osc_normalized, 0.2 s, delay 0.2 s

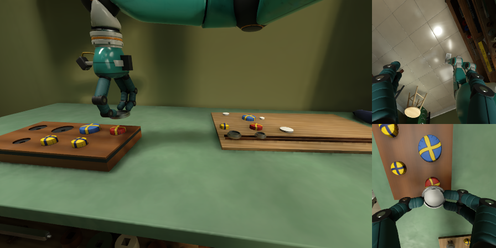R 551 -168 86, 1 0 -100, 66 -75 1, 34, tips 0 -27 129, 12 24 130, -12 24 130. L 269 423 313, 0 1 -100, 12 -99 -1, 126, tips 0 75 145, 12 -74 147, -12 -74 147. Base. Head -40 21. Camera 169 -62 197, 72 -60 -36, -64 -77 0

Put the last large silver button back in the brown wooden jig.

[0.000, 0.000, 0.000, 0.000, 0.000, 0.000, 0.71, 0.000, 0.000, 0.000, 0.000, 0.000, 0.000, 0.000, 0.000, 0.000, 0.000, 0.000, 0.000, 0.000, 0.000, 0.000, -1.00, 0.000, 0.000, 0.000, 0.000, 0.000, 0.000, 0.000, 0.000, 0.000, 0.177, 0.168, 0.000, 0.000, 0.000]
